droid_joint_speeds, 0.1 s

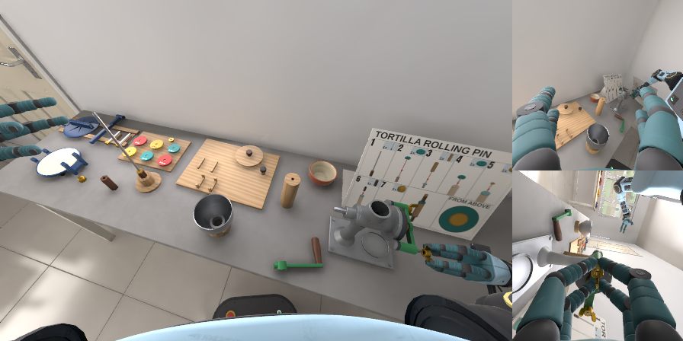R joints 33 91 -109 69 19 106 9, 217 -440 949, 33 94 0, -18 6 98, 0, tips 19 -7 129, 19 7 130, -19 7 131, -19 -8 131. L joints 3 50 37 100 -47 91 -128, 412 346 1231, 34 -94 -7, -90 -34 26, 112, tips 19 66 131, 19 -66 131, -19 -66 131, -19 66 131. Torso joints 750. Base. Camera 126 -5 1442, 61 -4 -79, -7 -100 0

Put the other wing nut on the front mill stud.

[0.01, 0.02, 0.02, 0.09, -0.02, -0.08, 0.00, 1.00, 0.000, 0.000, 0.000, 0.000, 0.000, 0.000, 0.000, 0.000, 0.000, 0.000, 0.000, 0.000, 0.00, 0.00, 0.00, 0.00, 0.00, 0.00, 0.00, 0.00, 0.000, 0.000, 0.000, 0.000, 0.000, 0.000, 0.000, 0.000, 0.000, 0.000, 0.000, 0.000, 0.000, 0.000, 0.000, 0.00]
